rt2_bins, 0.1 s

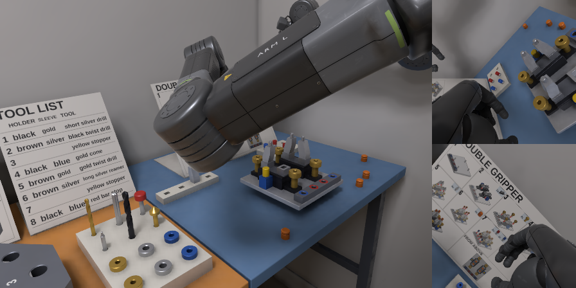R 654 -16 252, 0 0 -100, 90 43 0, 20, tips 15 29 124, 24 64 126, 6 65 125, -10 41 66, -21 39 59. L 509 188 167, 16 4 -99, -22 98 0, 15, tips 15 -25 124, 16 -68 126, 6 -43 74, -10 -40 66, -21 -39 60. Base. Camera -157 584 425, 84 -42 -36, -46 -89 -4

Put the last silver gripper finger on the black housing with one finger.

0 128 128 128 128 128 128 200 128 128 128 128 128 128 128 128 128 128 128 128 128 128 128 139 145 119 128 128 128 214 128 128 128 128 128 128 128 128 128 128 128 128 128 128 128 128 128 128
